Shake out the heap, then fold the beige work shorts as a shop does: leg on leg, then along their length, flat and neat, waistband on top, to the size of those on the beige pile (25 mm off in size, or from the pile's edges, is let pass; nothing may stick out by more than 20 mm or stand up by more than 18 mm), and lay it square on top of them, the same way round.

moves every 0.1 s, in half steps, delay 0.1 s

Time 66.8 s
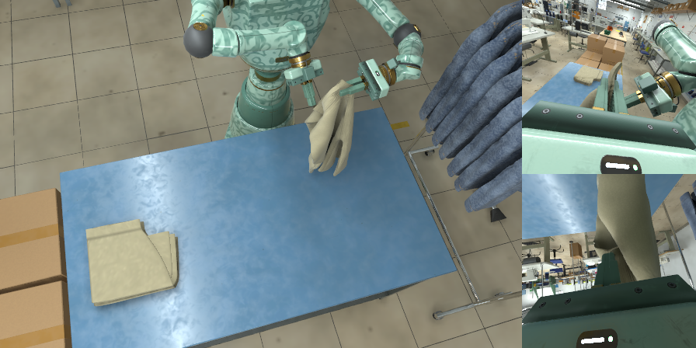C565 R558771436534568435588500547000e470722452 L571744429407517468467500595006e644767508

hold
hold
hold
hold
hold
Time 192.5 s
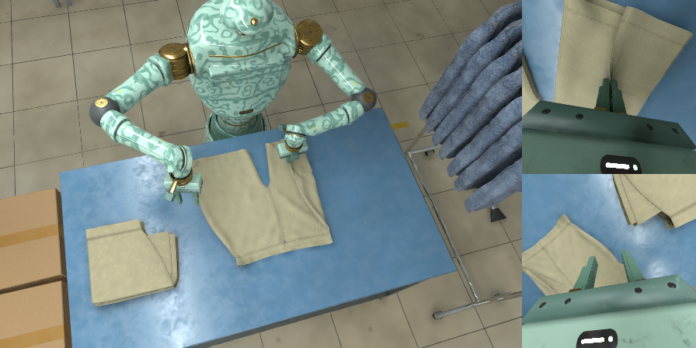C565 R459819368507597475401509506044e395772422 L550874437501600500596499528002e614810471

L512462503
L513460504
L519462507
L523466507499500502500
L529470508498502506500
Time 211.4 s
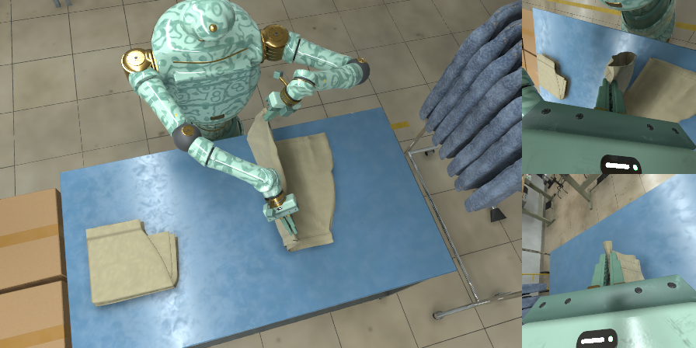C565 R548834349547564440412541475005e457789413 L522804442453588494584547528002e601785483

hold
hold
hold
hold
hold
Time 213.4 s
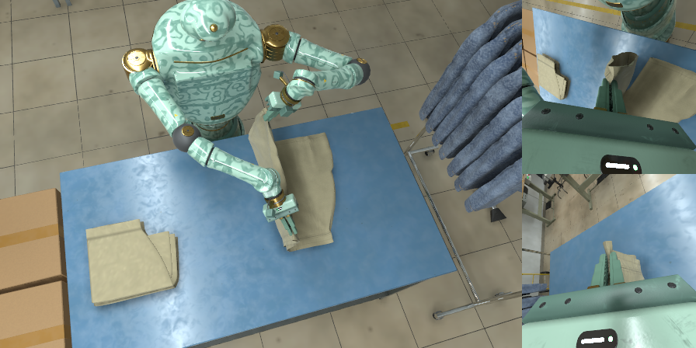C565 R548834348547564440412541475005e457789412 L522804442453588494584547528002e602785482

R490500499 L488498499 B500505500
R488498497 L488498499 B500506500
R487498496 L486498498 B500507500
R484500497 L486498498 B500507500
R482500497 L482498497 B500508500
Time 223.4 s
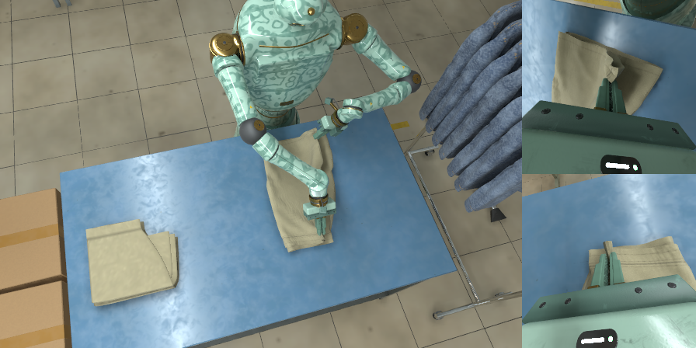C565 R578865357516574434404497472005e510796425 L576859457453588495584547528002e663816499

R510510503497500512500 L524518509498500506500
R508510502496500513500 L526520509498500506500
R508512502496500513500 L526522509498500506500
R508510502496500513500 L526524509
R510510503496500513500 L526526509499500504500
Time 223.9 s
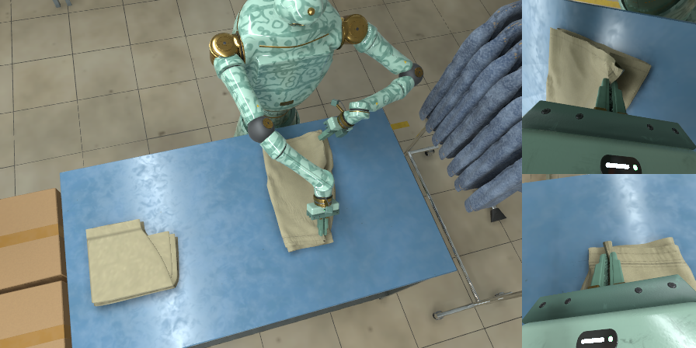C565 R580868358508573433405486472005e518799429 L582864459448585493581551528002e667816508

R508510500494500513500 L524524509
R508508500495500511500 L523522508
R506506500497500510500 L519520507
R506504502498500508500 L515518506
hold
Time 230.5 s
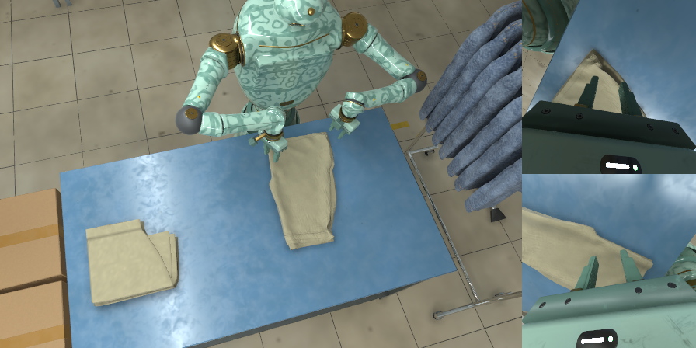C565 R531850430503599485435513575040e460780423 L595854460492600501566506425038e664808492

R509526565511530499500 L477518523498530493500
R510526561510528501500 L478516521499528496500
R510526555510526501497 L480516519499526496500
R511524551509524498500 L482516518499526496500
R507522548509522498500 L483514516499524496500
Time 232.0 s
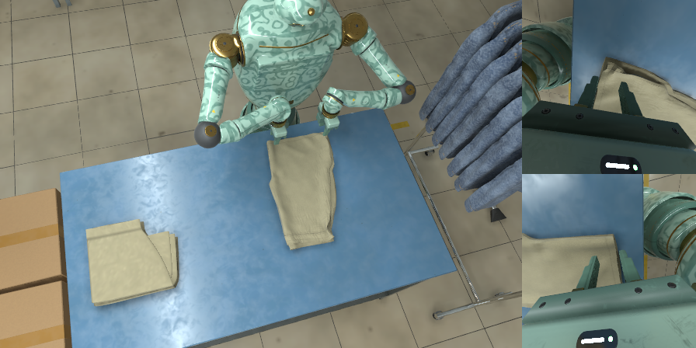C565 R535863456501600498471502596037e473798421 L585863469501600498528498404038e655816485

R501532502485494496500 L489532503485500496500
R501524502490496497500 L494526500
R500520500496498499500 L498520499496500499500
R500520500 L500520500
R499522502 L499522502
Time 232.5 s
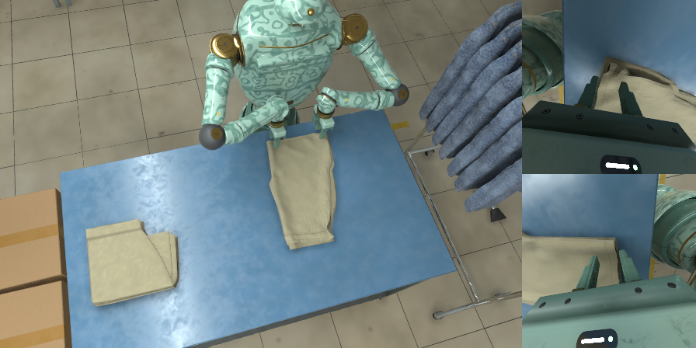C565 R536871456503599488467512594037e476802422 L583871469503599489527488405038e652824488

R499520502 L501522502
R500516500 L502518501
R500508500
hold
hold
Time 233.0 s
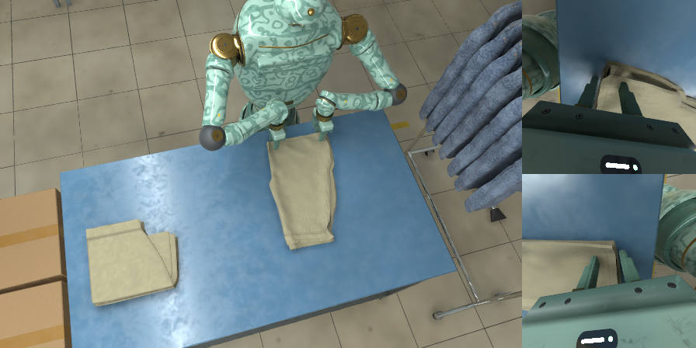C565 R536875456503599488467512594037e476805422 L584876469503599488527488405038e652827491

L498502499
R500502500500500500494 L498504499500500500495
L500504500
R499502498500500500496 L501502498500500500493
hold
R499502496500500500494 L501502498500500500496
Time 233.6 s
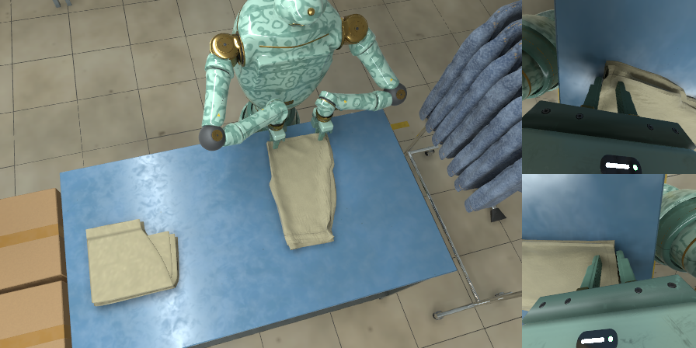C565 R536875456504599488467512594028e475805422 L584876469503599488527488405026e652827491

L501502498
R501502496499500502495 L501502498500498500494
L501502496
R499504496500500500494 L501504496500500500494
R499504496
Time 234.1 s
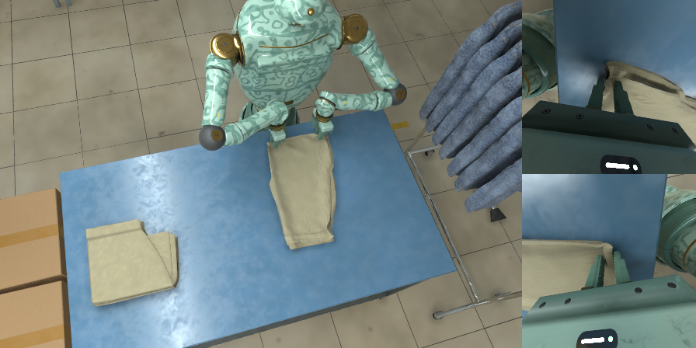C565 R536875456503599488467512594018e476804422 L584876468503599488528488405018e652827491

R499504496500500500496 L502504499500500500495
L503504497
R499504496500500500494 L501504496502500501494
R499504496500500500494 L501504496502500501494
R499506496499502502495 L501506496500500500495
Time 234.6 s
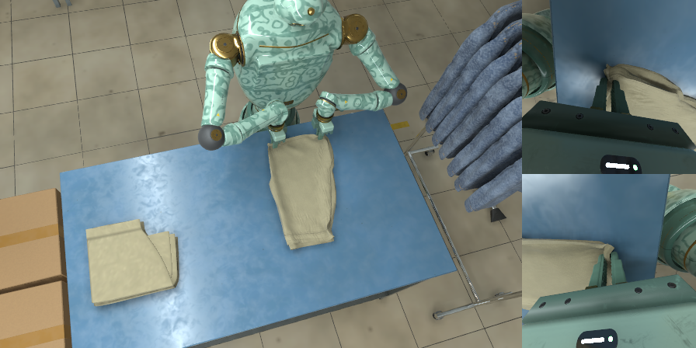C565 R536875455504599488467513594009e475804422 L584876468503599488527488405009e652826491

R499506496499502502495 L503506497501500498495
R499506496
L501506498
R499506496 L501506498500498500500
R499506496502500501490
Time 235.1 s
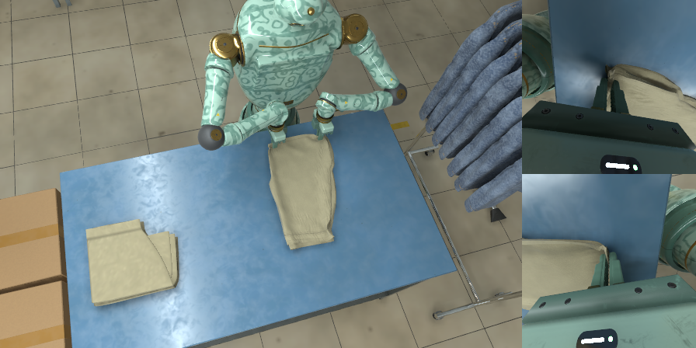C565 R536875455504599488467513594004e475804422 L584876467503599488527488405008e652826491

hold
hold
hold
R501490490 L505490491502500501500
R503476480501500502500e500474494 L507474483504500501500
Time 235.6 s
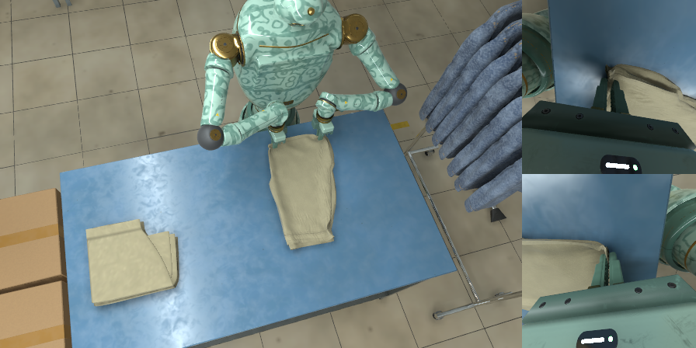C565 R536875455504599489467512594004e474804422 L584876467503599488528487405008e652826491

R507470475503500503500 L506468477504500501500
R509468476504500501500 L506468477504500501500
R507466475 L507466475504500501500
R508464471504500501500 L508464473504500501500
R509464469 L508464471504500501500
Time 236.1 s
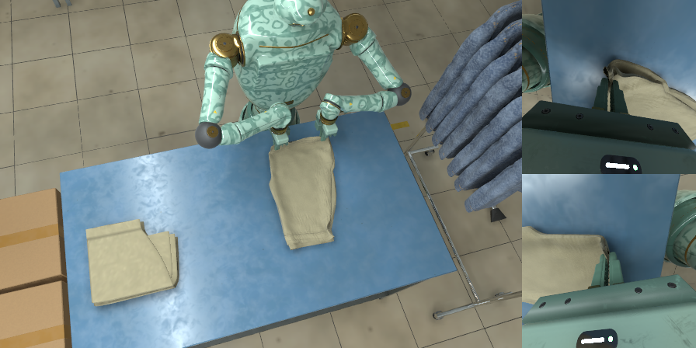C565 R538868448503600491467510594004e473798421 L586868461502600491528491404006e654820486

R509462469504500501500 L509464469504500501500e500476484
R509462467506500502500 L509462467506500502500e500476484
R510462465 L509460467506500502500
R510460463504500501500 L510460465
R511460461 L510460463502500501500
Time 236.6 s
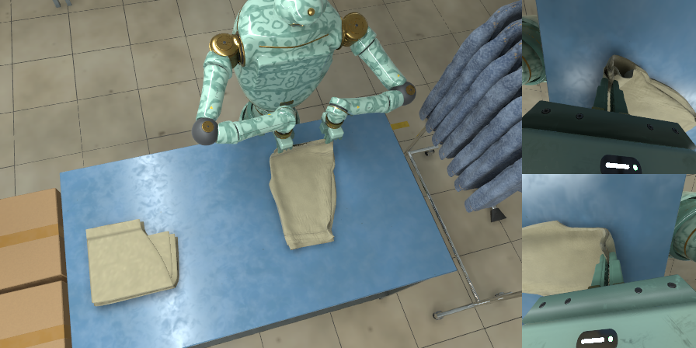C565 R540858440501600495467505594004e471791420 L588858453501600496528496404006e654812482

R511460461 L511460461
R511460461 L513462462
R511460460 L513462462
R512460458 L511462461
R512462458 L511462460
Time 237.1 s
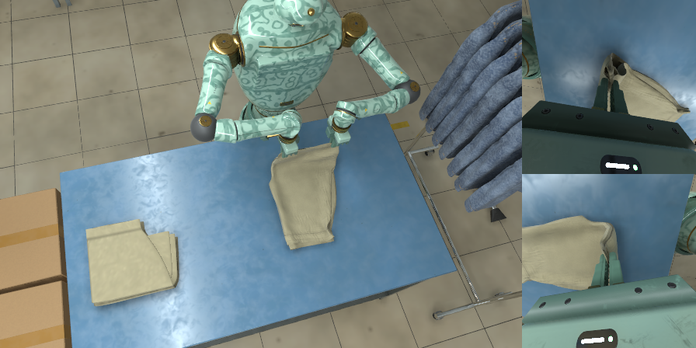C565 R543847430501600497467504594004e471784420 L591848443501600497528497404006e654804477

R512462458499502502500 L511462460
R512464456 L511464460
R512466456 L513466460e489484487
R512470458 L511470460
R512476458498500499500 L511478460498500499500
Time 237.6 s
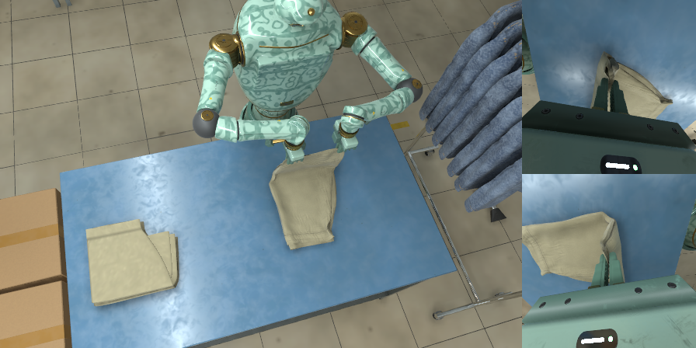C565 R546837418501600497468503595004e473778420 L594839432501600497528497404006e652798474

R511498460496500499500 L511498460
R511518460 L513518462496500499500
R511530461496500499500 L512530464494500498500
R511532461494500498500 L510532463
R511532461 L510530463494498498500
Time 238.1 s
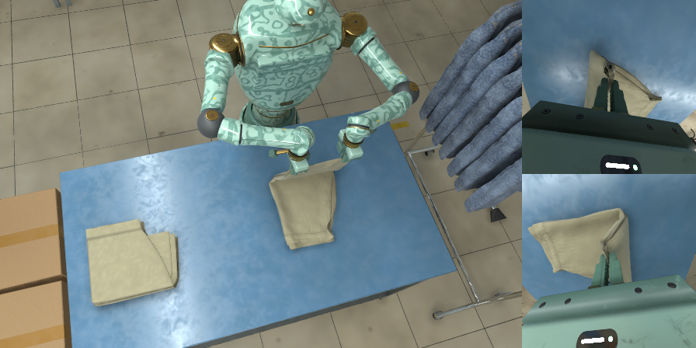C565 R550838407501600495468505594004e477778419 L598840421502600495528495404006e649800471

R510532463494500498500 L510530463
R510532463494500498500 L512532466496500499500
R510532465 L509530467494500498500e482534499
R510530465496500499500 L509530467
R509528467494500498500 L509530467496500499500
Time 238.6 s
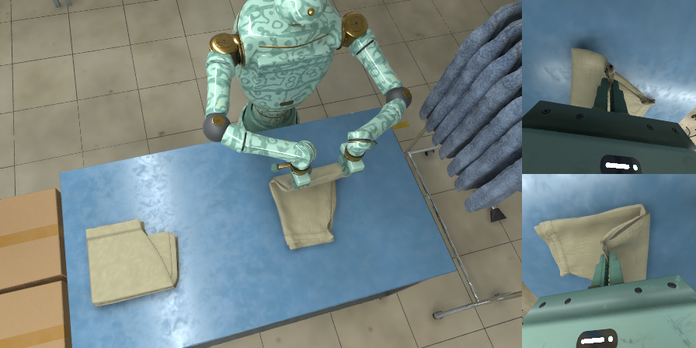C565 R553847397502600492468509594004e481783419 L600848411503600491528491404006e645807470

R509530469 L511528470496500499500
R508528471496498499500 L508528473494500498500
R506526471496498499500 L508526473
R508526473496500499500 L507526475496500499500
R507526475496500499500 L506522477
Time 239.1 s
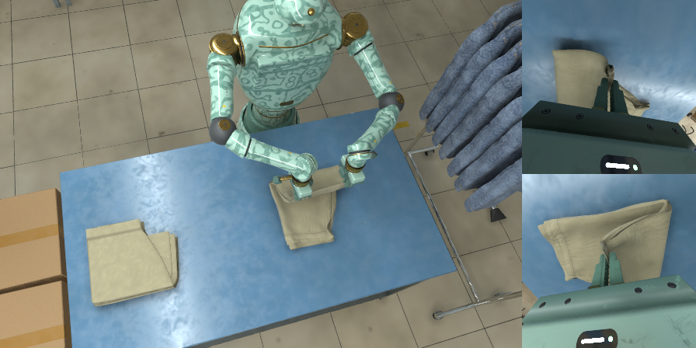C565 R555855388503599488467512594004e486788419 L603856403504599488528488405006e640812469

R506524477496500499500 L508522479496500499500
R506520479496500499500 L505520481
R505516483 L505518483
R501510490 L503510490498500499500
hold
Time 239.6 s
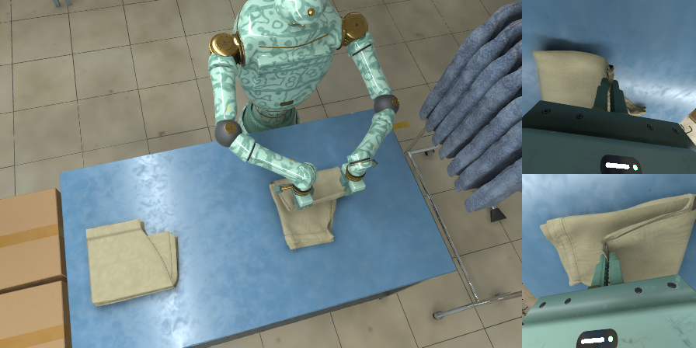C565 R557861382504599486467514593004e490792420 L604862397504599487527486405006e636815468

R499498502
hold
hold
hold
R502504494498500499500 L502506494
R503512488 L503512488498500499500
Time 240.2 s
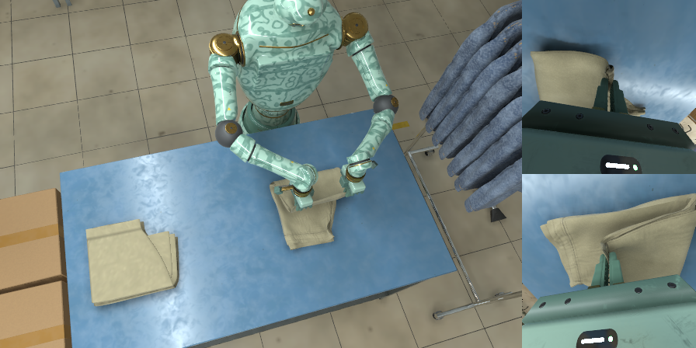C565 R557862382504599486467514593004e490793420 L604862397504599486527485405006e636815468

R505520483498500499500 L504518485
R506522479 L507520481498500499500
R506522479496500499500 L505522481
R506520479 L505522481496500499500
R505520483496500499500 L505520483
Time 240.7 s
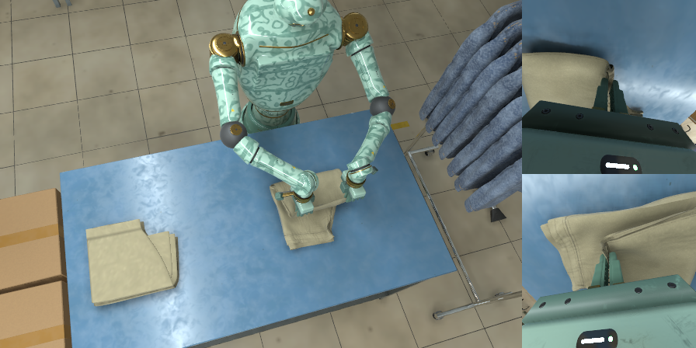C565 R558867377504599485468516593004e494796421 L606867392504599485527484405006e632816467

R504514485 L504514487
R501508490 L502508492
hold
hold
hold
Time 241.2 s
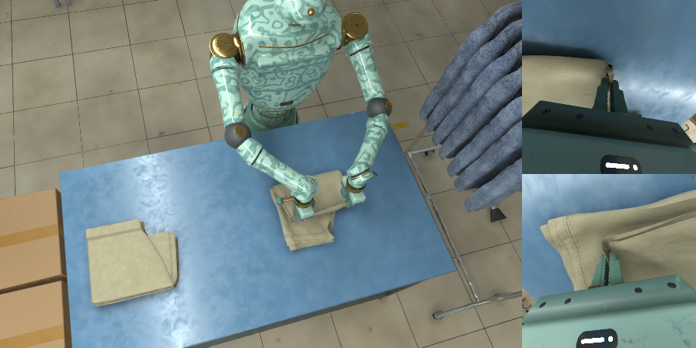C565 R559870374505599484468517593004e497799422 L607871389505599483527483405006e630817466

hold
R502496494500500500510 L501496496500500500507
R503492488500500500526 L503492490500500500524
R506488485 L504488487
R506486485498500499510 L504484485500500500510
R506486487 L504484485
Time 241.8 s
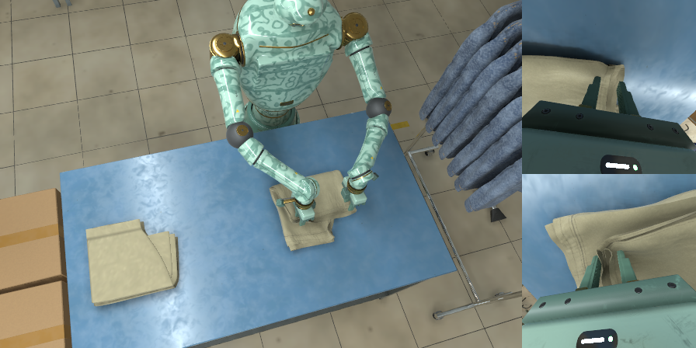C565 R560869372505599484468517593030e499798422 L607869387505599484527483405030e629815465

R504486487500500500504 L504488487500500500504
R506490479 L503492480
R509494474 L507494475
R505500483e533490507 L505498483
Re516478500
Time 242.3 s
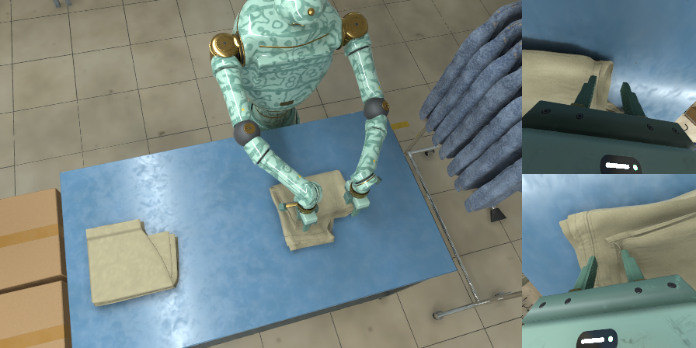C565 R562867367505599484468517593044e506797424 L609867382505599484527483405044e624811461

Re507474498
Re509478498
Re510478501
R500498500499500502503e512482503 L500500500498500499503
R501500490e524502509 L502502492
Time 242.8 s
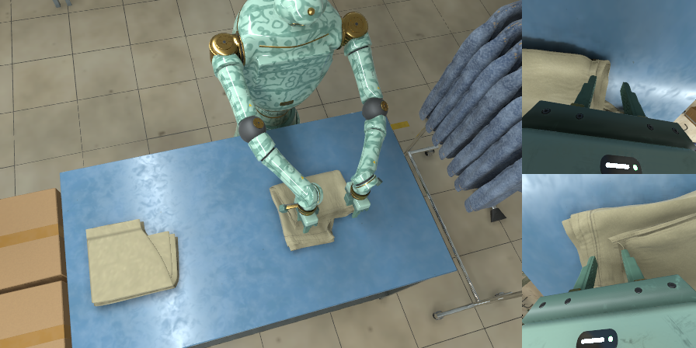C565 R562867366505598483467517593044e510792424 L609867381505599484527483405044e623811461

R506504479e545530523 L505504481
R506510479e559546535 L506516479
R503516490e559548541 L503532488
R500516500e536532529 L501528496500500500500
R499512504e510514509 L500516500
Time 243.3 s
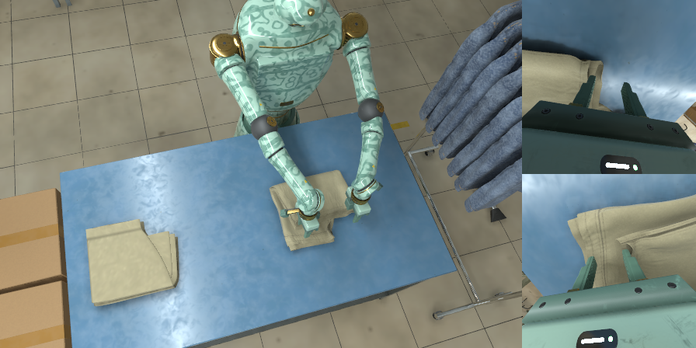C565 R563869362505599484467517593047e521799430 L610871377505598483527482405047e618809458

L500506500
L498500501
R501484498e492488492 L499476502
R501462496e471464477 L502448501
R499444502 L501430504
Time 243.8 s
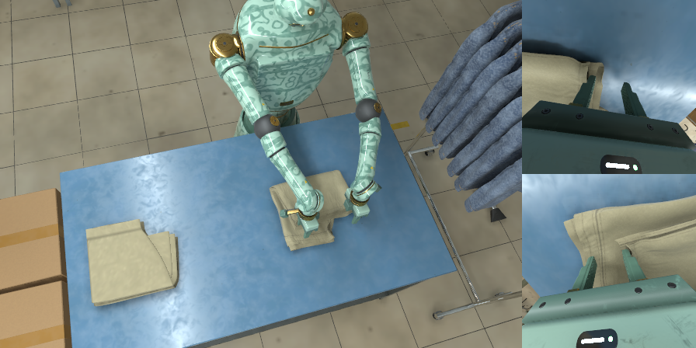C565 R563870362505599483467517593047e522799431 L610871377505598483527483405047e617809458

R494436513 L496428513
R481450524 L503448528
R464470531 L511470541
R449484540 L518484555
R441486548502500499500 L521484566
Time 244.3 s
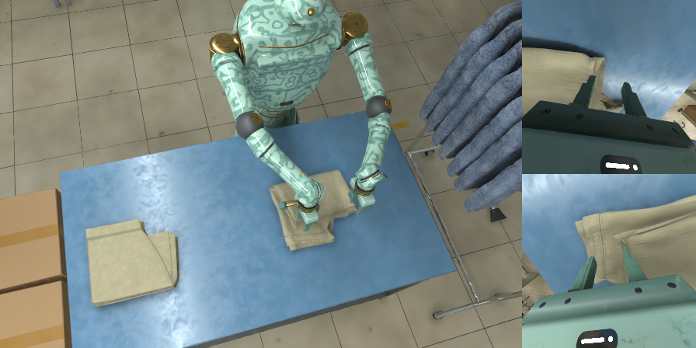C565 R559857366504598482467518593047e505783422 L611857382505598483527482405047e628809461

R434482556 L521482574
R431480562 L519482582
R430482565 L514482585
R429482569504500499500 L508482590504500501500
R430480572510502503500 L504480590510500503500
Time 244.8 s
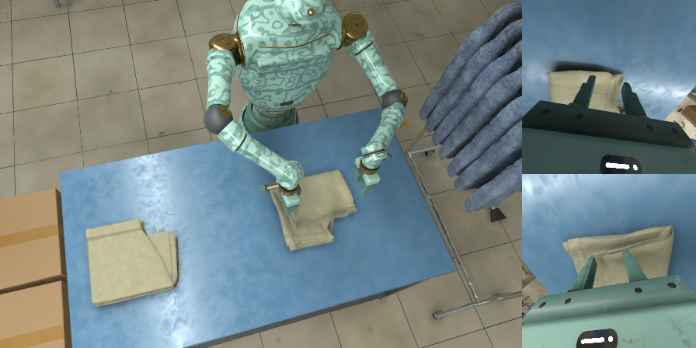C565 R543853380505598482467518593047e480771420 L615853402505598483527482405047e646813474

R433482575515502504503 L500482589515500504503
R440484573519500505500 L497484584517500505500
R445484570519500505500 L494484581519500505500
R454486562515500504500 L490486572517500505500
R461488551513500506500e469484514 L491488560513500504500e513486512
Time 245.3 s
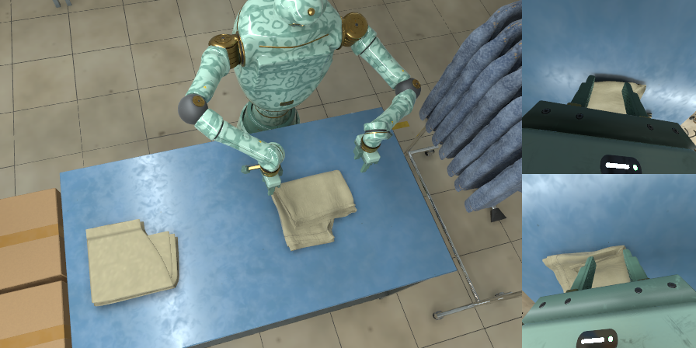C565 R526848398502600494467507594050e462765424 L615848424502600493528493404050e658808484

R474494532509500505500e485488508 L494494538510500503500e512488510
R490496514 L498498516
hold
R500500500
hold
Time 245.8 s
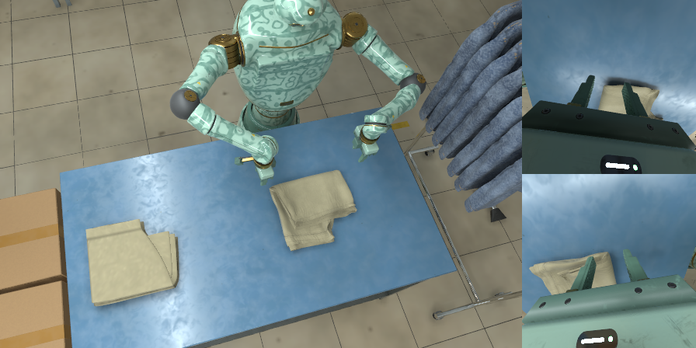C565 R520846405500600499467500594050e457762427 L614847432500600500528500404050e661805486

hold
R512504501498500499500 L485506494496500499500
R526512503494500498500 L470512487494500498500
R537518502490500497500 L457518484490500497500
R545522504489500495500 L452520478488500497500
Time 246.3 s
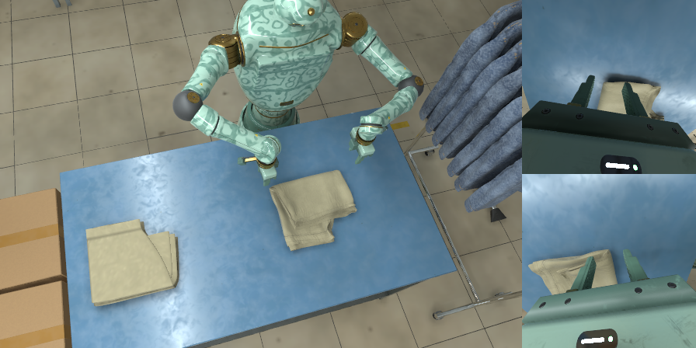C565 R524848406500600497467503594050e459763426 L610848430501600497528497404050e659806484

R551522504487500494500 L444524476487500496500
R553524504485500496500 L441526475487498496500
R551524504485500496500 L442524476487500496500e457534475
R548522505487500496503 L446522477487500496503
R540518505490500497500 L453518481488500497500
